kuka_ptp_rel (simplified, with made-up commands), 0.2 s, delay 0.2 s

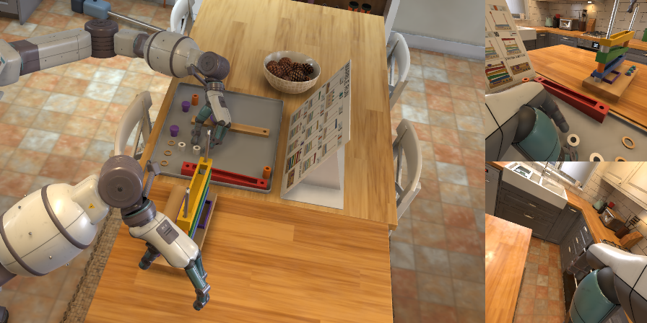R joints 143 65 -73 87 67 -98 43, 777 -553 288, 0 0 -100, 87 -50 0, 119, tips 21 -14 152, 30 130 154, 6 130 155. L joints 114 52 -70 85 119 -68 -4, 795 192 32, -39 -42 -82, -74 67 1, 15, tips 22 -32 153, 23 -83 155, 9 -54 93. Torso joints 286. Base. Camera 816 -1384 1345, 6 75 -65, 99 3 12

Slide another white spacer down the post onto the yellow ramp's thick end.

L: PTP_REL {A1 -0.10, A2 -0.05, A3 -0.01, A4 0.06, A5 -0.08, A6 0.12, A7 0.04}
L: GRIP(15.4)
